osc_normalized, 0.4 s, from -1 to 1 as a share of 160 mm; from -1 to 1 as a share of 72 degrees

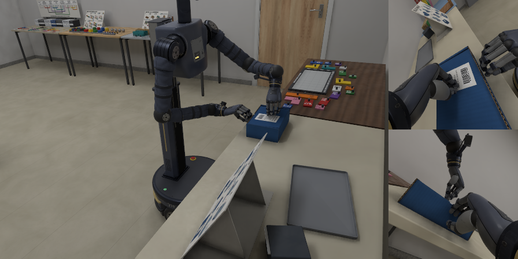R 415 -2 787, 82 0 -58, 58 0 82, 18, tips 15 30 124, 21 63 125, 4 63 125, -13 64 122, -28 66 109. L 523 19 832, 0 0 -100, -18 98 0, 0, tips 13 -44 123, 22 -51 126, 4 -52 125, -12 -51 121, -28 -53 109. Base. Camera 889 -1416 1543, -44 76 -48, 88 47 -6

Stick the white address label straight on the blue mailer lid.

[0.000, 0.000, 0.000, 0.000, 0.000, 0.000, 0.62, 0.000, 0.000, 0.000, 0.000, 0.000, 0.000, 0.000, 0.000, 0.000, 0.000, 0.000, 0.000, 0.000, 0.000, 0.000, -0.218, 0.011, -0.006, 0.000, 0.000, 0.000, 1.00, 0.000, 0.000, 0.000, 0.000, 0.000, 0.000, 0.000, 0.000, 0.000, 0.000, 0.000, 0.000, 0.000, 0.000, 0.000, 0.000, 0.000, 0.000]
